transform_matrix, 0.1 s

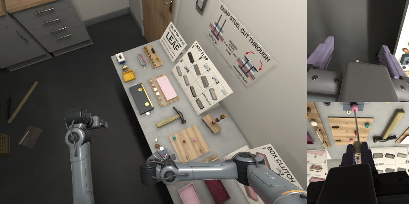R 219 -69 219, 24 -41 -88, 87 50 0, 16. L 420 261 264, 0 0 -100, 0 -100 0, 94. Base. Camera 215 -9 1043, 36 -6 -93, -17 -99 0
right matrix: -0.440 0.866 0.238 0.219 0.765 0.500 -0.406 -0.069 -0.471 0.003 -0.882 0.219; gripper: 0.016
left matrix: 1.000 0.000 0.000 0.420 0.000 -1.000 0.000 0.261 0.000 0.000 -1.000 0.264; gripper: 0.094
base: 0.000 0.000 0.000

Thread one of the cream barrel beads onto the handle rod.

right matrix: -0.440 0.866 0.238 0.228 0.765 0.500 -0.407 -0.081 -0.471 0.003 -0.882 0.215; gripper: 0.000
left matrix: 1.000 0.000 0.000 0.420 0.000 -1.000 0.000 0.260 0.000 0.000 -1.000 0.264
